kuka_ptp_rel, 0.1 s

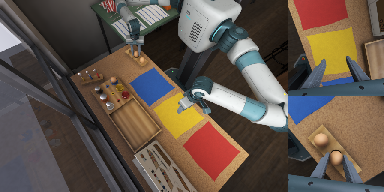R joints 71 51 -81 137 78 -94 31, 421 -222 50, 0 0 -100, 80 -60 0, 43. L joints 92 74 -83 130 -84 95 -33, 436 379 166, 0 -1 -100, 100 1 0, 66. Torso joints 665. Base. Camera 767 482 892, -22 -37 -91, -86 52 -1

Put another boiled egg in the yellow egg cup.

R: PTP_REL {A1 1.20, A2 -0.57, A3 0.79, A4 -0.26, A5 1.73, A6 -0.77, A7 0.32}
R: GRIP(40.4)
